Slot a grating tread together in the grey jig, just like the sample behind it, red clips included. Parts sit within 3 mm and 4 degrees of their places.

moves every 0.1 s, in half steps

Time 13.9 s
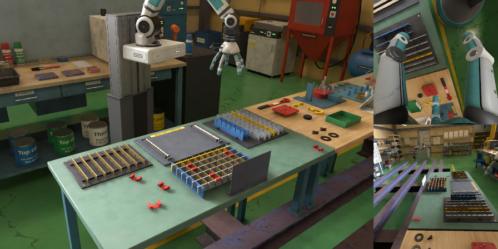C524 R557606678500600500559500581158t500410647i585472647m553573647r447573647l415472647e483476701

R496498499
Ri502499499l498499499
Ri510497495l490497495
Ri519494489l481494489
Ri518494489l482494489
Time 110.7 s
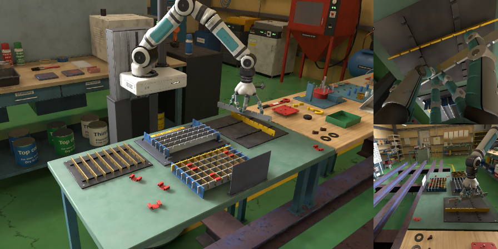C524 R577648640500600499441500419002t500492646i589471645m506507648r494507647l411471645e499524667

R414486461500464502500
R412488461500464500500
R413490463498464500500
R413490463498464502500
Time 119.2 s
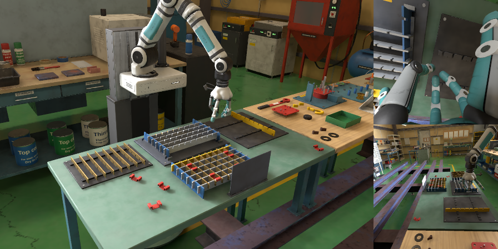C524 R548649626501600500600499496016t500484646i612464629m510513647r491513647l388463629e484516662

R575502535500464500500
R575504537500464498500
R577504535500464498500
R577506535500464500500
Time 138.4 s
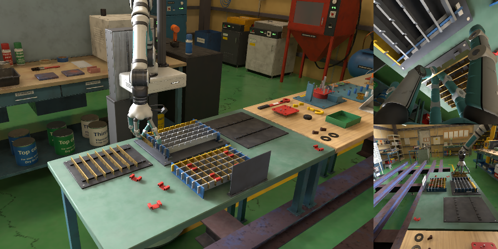C524 R458649562499600499420499440002t500492646i597468641m506507648r493507647l404469641e450518637

R576488553498498502500
R576498553498500502500
R570510547
R558520542500500502500
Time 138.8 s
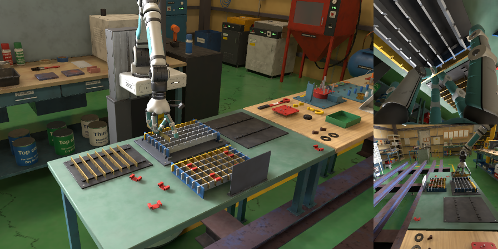C524 R474649573497600497420496440002t500492646i597468641m506507648r493507647l404469641e456514644

R535522527
R514516511
R500508504500500498500
R498504500
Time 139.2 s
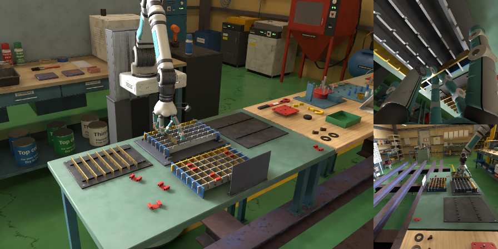C524 R479653576496600497420495440002t500492646i597468641m506507648r493507647l404469641e459515643

R498502500
hold
hold
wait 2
R498500500
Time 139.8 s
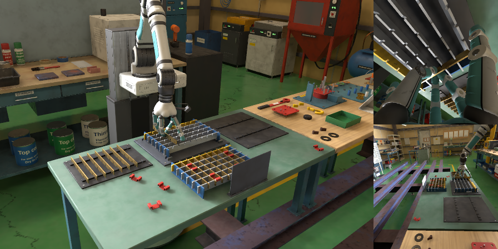C524 R479654576497600497420496440002t500492646i597468641m506507648r493507647l404469641e459515643

R498500500500500498500
hold
hold
hold
R498502498
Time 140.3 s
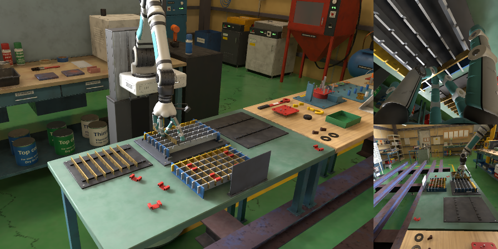C524 R479654576497600497420496440002t500492646i597468641m506507648r493507647l404469641e459515642

R496506496502500498500
R494508496
R492510496
R492510496
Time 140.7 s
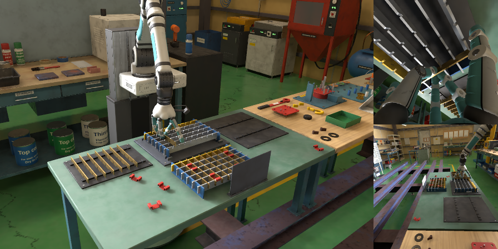C524 R478656575498600498420498440002t500492646i597468641m506507648r493507647l404469641e459517640

R492508496
R494506496
R496506498
R498504498
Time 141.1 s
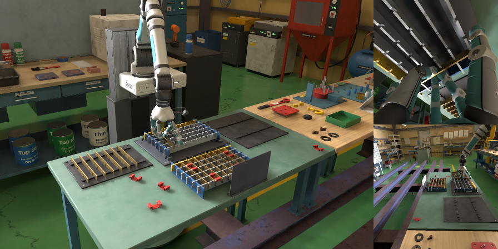C524 R477658574498600498420498440002t500492646i597468641m506507648r493507647l404469641e459518638

R498504500
hold
hold
hold
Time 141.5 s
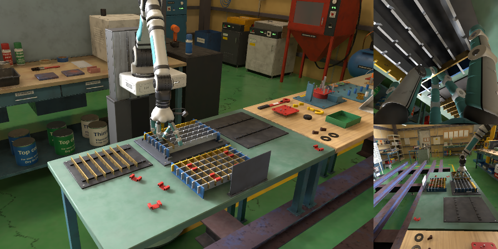C524 R477659574498600498420497440002t500492646i597468641m506507648r493507647l404469641e459518638

hold
Rt500502499m498497498r502498498
Rt500499500m500499500r500499500
Rm500501500r500501500
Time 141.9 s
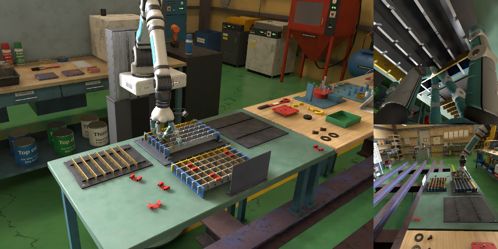C524 R477659574498600498420497440004t500491646i597468641m506508648r492508648l404469641e459518638

Rt500499500m501501500r500501500
Rt500499500r500501500
Rt500499500m501501500r499501500
Rt500495500i501500499m504504500r497504500l499500499
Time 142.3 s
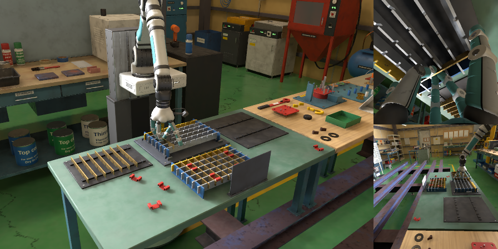C524 R477659574498600498420497440006t500490646i597468641m506509648r492509647l404469641e459518638

Ri508497494m505506499r498503499l491497494
Ri511496492r499503499l489497493
Ri511496491m505505500r499503500l490497493
R498492500i508497493l492497494
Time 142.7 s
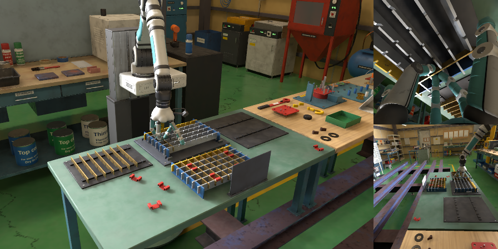C524 R477659574498600498420497440013t500486646i608465633m508513645r492512646l394466634e459518638

R498478500l493498495
R488466492i503499497l495498496
R471460483i502500498m500499501
R451464470m498498500r500499500
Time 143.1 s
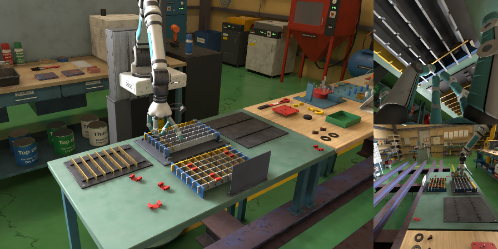C524 R473651571498600498420497440017t500485646i612464629m511514647r491513646l388463630e456516641

R432474457
R420486447502500498500m498498500
R416498445
R418508447
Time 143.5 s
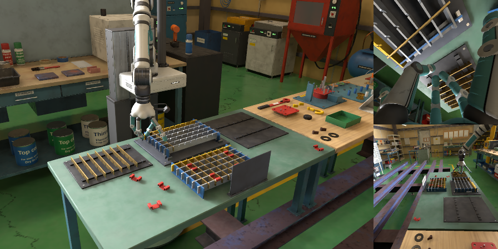C524 R458649561500600499420499440014t500485646i612464629m509512647r491512646l388463630e450518636

R420516449500500500500
R428528455
R445542466500500500500
R465544479
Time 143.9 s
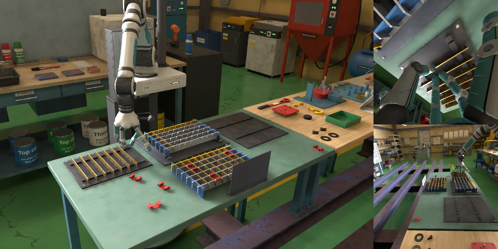C524 R442657550500600500420500440014t500485646i612464629m509512647r491512646l388463630e444525627

R486532493
R498516500
R500508502
R500502502
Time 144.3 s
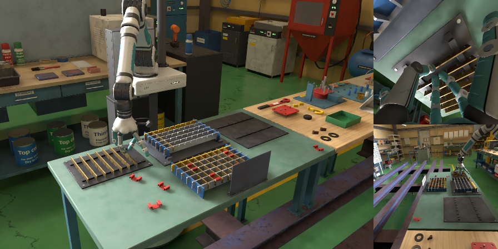C524 R441661550500600500420500440014t500485646i612464629m509512647r491512646l388463630e443528624

R500500502
hold
hold
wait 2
R498510504
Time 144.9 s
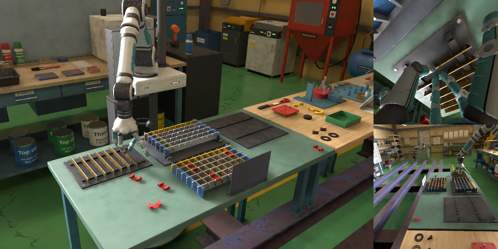C524 R441662550500600500420500440014t500485646i612464629m509512647r491512646l388463630e443528624

R496520506t500501500m499499500r501499500
R496524504t500505500m497496500r503496500
R498522502
R500512502t500505500m497496500r503496500
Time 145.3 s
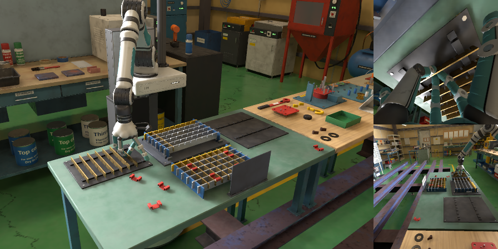C524 R441667550500600500420500440006t500490647i612464629m507509647r493509647l388463630e443530621

Rt500505500m496495500r504496500
Rt500505500m495494502r504495501
Rt500500499m496495501r505494501
Rt500504497i500500501m496496495r504496496
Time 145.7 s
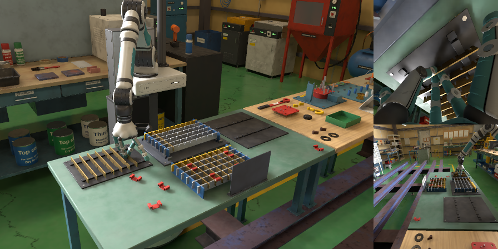C524 R441667550500600500420500440004t500492648i612464629m507508652r493508650l388463630e443530621

Rt500506496i498501502m495494492r504495494l503501503
Ri494502505l506502505
Rt500506497i494502505l507502506
R500488502i494502505l506502505
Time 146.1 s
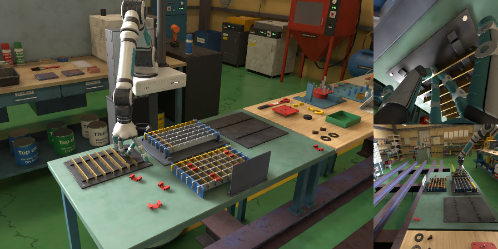C524 R441667550500600500420500440002t500492647i608465633m506507648r493507648l393465635e443531621

R500480502i494502505l506502505
R500472502i494502505m496495497
R500468502i494502504l502501502
R500472502i494502504l500500499
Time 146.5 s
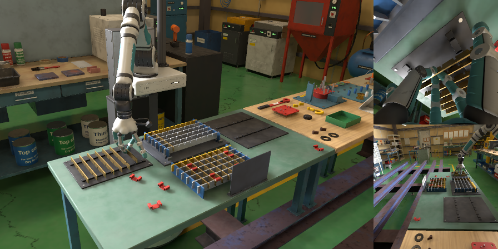C524 R441661550500600500420500440002t500492647i600468639m506508648r494508647l398467638e443528624

R498480502
Ri496501502
R500496502
hold
hold
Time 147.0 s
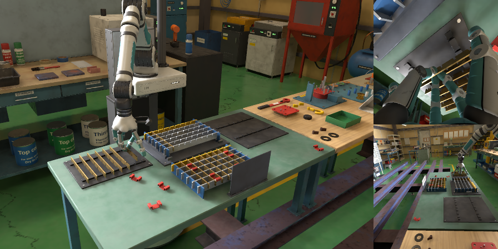C524 R441660550500600500420500440002t500492647i596469642m506508648r494508647l401468641e443527625

R504482506
R514466511
R537456527
R558456544
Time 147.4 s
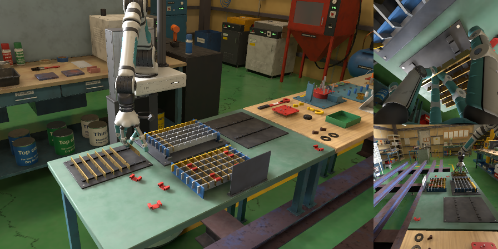C524 R445654553500600500420500440002t500492647i595469642m506508648r494508648l401468641e445523629

R572462551
R580474555498500502500m496496497r505495496
R582484559
R582490559m495495496
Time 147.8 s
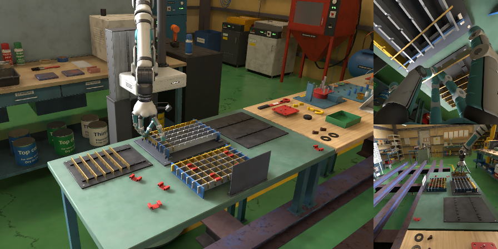C524 R462648565498600498420498440002t500492647i595469642m506508648r494508647l401468641e451516640

R580496559500500500500
R580502557498500500500r504496497
R576512553
R564520548
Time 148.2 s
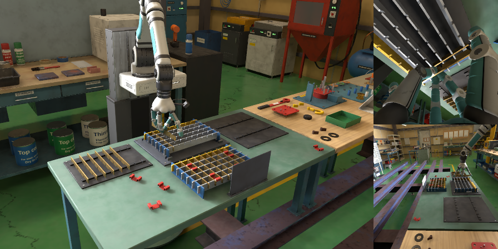C524 R480649577498600497420496440002t500492647i595469642m506508648r494508647l401468641e458514646

R539520531
R517516513
R504510504
R500504502
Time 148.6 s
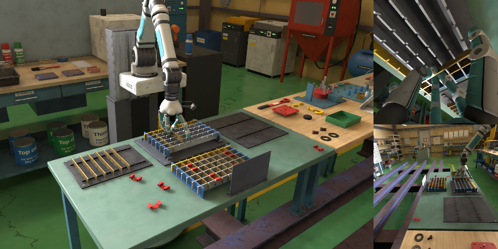C524 R486653581498600497420497440002t500492647i595469642m506508648r494508647l401468641e461514645

R498500500
hold
R498500500
hold
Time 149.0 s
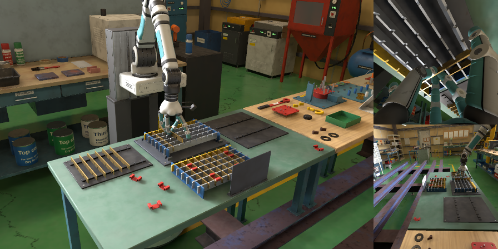C524 R486654581498600497420497440002t500492647i595469642m506508648r494508647l401468641e461515645

hold
R498498502498500500500
hold
hold
